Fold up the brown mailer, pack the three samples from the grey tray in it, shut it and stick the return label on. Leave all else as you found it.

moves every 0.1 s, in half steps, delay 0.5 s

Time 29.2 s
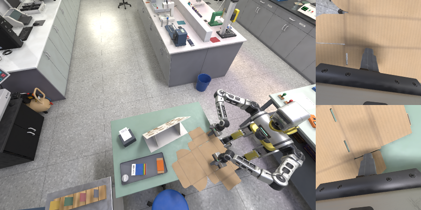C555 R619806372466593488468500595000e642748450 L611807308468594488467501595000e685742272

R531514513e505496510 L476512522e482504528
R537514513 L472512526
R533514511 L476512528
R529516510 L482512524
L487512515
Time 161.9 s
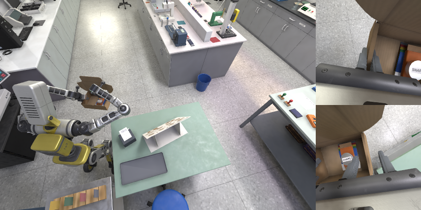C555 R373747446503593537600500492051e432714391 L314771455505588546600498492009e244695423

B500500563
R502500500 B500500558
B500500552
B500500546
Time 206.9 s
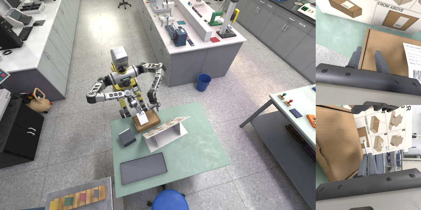C555 R459765409556550434524414456000e361720420 L491774415514596477412501452035e504712499

hold
hold
L500500502
hold
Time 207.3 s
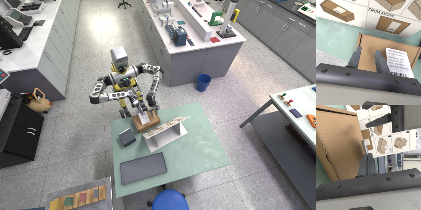C555 R461769410555550433524414456000e367722420 L490774409513597478412501452035e498715492

hold
hold
R496500496
R489500493
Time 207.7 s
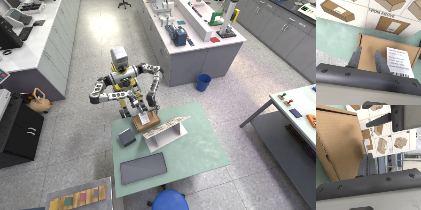C555 R461769410555550433524414456000e367722420 L490774409513597477412501452035e499715492

hold
hold
R500500498
hold
R500504498
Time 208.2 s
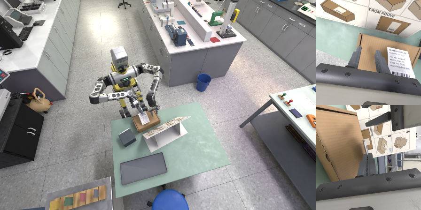C555 R460769410555550433524414456000e366722419 L490774410513597477412501452035e499715492

R500518500
R500534500 L498500498
R498540504 L483504489
R497538508 L464510477
R493536513 L449514466
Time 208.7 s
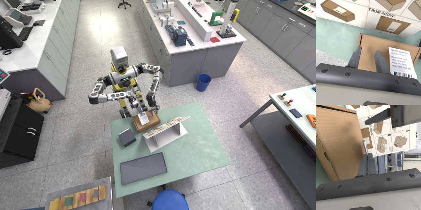C555 R459769409556550433524414456000e365722419 L490774409513597477412501452035e499715492

R493538513e510514497 L442516459
R493536513 L438518457
R495532510 L440518459
R497520506 L449526466
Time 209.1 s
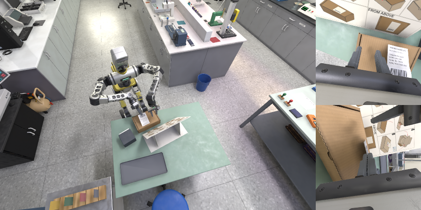C555 R459775409555550433524414456000e366725418 L488774409513597477412501452035e498715491

L460532473
L477536484
L489534493
L498522498
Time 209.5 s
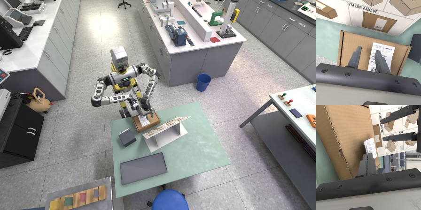C555 R458783412556550433524414456000e368729417 L477777400513597478412501452035e488719482

hold
hold
hold
L500510500
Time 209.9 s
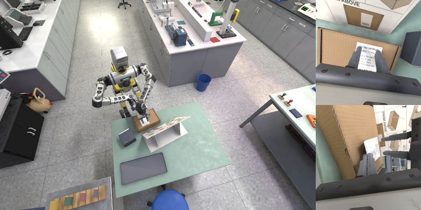C555 R457786413556550433524414456000e369731417 L468784395513597478412501452035e480724476

R500500500500500500513 L500522500
R500496500 L500518500
hold
R500496500
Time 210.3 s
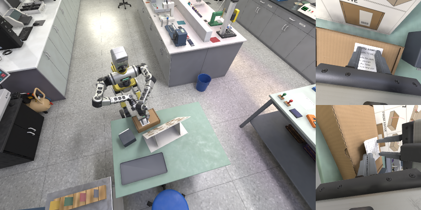C555 R458786413555550433524414456000e369731417 L468787394513597477412501452035e480725476

R498498500
R487496509
R469492515
R452488502500494500500
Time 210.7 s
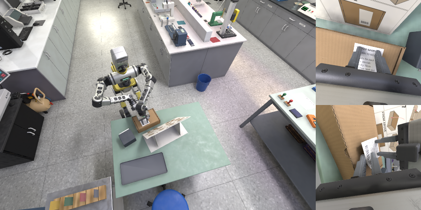C555 R458785413555550433524414456013e369730417 L468789394513596477412500452035e481726476

R436486483500490500500 L500508500
R427484464500486500500e378490508 L500498502
R424484452500484500500e363494520 L497488506
R423482448500482500500e356508532 L484488527
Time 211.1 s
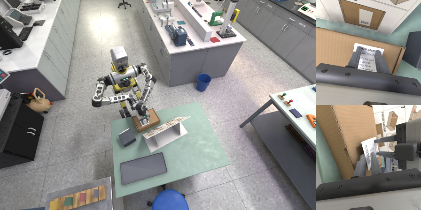C555 R456784414555550433524414456013e368730417 L468789394513596477412500452035e481726476

R426484452500482500500e361530540 L474496548
R439488461500486500500 L481512540
R453490470500490500500 L492520519
R476494482 L497518506
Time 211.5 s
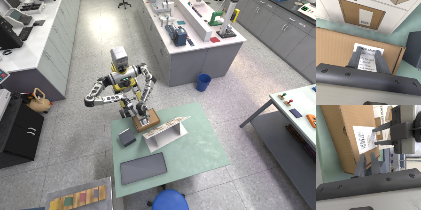C555 R444781411560550437527414457013e350728417 L468788395513597477412500452035e481726476

R491500493
R500502498 L498496502
L495486508
L484484529
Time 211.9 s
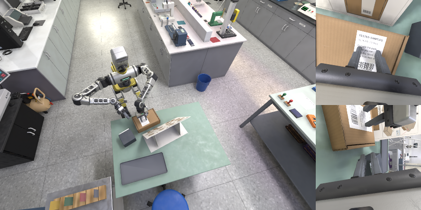C555 R428778401567549445532413461013e322732425 L464788402513596477412501452035e484720479

L474496552e510464523
L479510542
L490520519
L498518504
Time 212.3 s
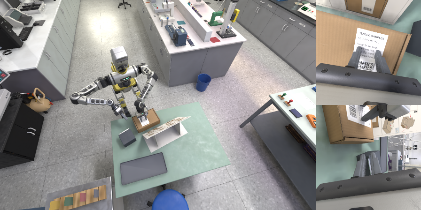C555 R425777399568549446533413462013e317733427 L463789402513596477412500452035e485720479

L500510500
hold
hold
L500486502
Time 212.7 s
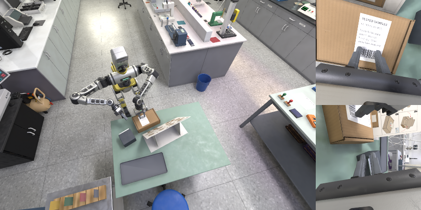C555 R425777399568549446533413462013e317733427 L459788410513596477412501452035e486715483

L500460504
L511436509
L526430520
L549446534
L566466549
